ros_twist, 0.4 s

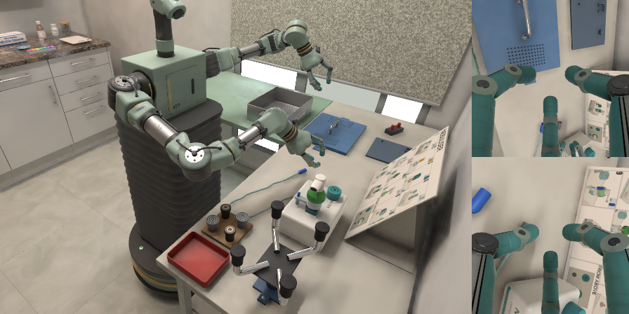R 627 120 112, 51 52 -68, 86 -22 47, 31, tips 0 -23 147, 20 12 147, -20 12 147. L 487 432 261, 52 25 -82, 71 41 57, 37, tips 0 27 146, 23 -13 146, -23 -13 147. Base. Camera 885 -764 705, -46 68 -57, 81 59 4

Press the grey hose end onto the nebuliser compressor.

right_twist: {linear: {x: 0.001, y: 0.002, z: -0.101}, angular: {x: -0.01, y: 0.00, z: 0.02}}
right_gripper: {position: 0.031}
right_thumb: {thumb_x: 0.000, thumb_y: 0.000, thumb_z: 0.000}
right_index: {index_x: 0.000, index_y: 0.000, index_z: 0.000}
right_middle: {middle_x: 0.000, middle_y: 0.000, middle_z: 0.000}
left_twist: {linear: {x: 0.000, y: -0.001, z: 0.000}, angular: {x: 0.00, y: 0.00, z: 0.00}}
left_gripper: {position: 0.038}
left_thumb: {thumb_x: 0.000, thumb_y: 0.000, thumb_z: 0.000}
left_index: {index_x: 0.000, index_y: 0.000, index_z: 0.000}
left_middle: {middle_x: 0.000, middle_y: 0.000, middle_z: 0.000}
cmd_vel: {linear: {x: 0.000, y: 0.000}, angular: {z: 0.000}}
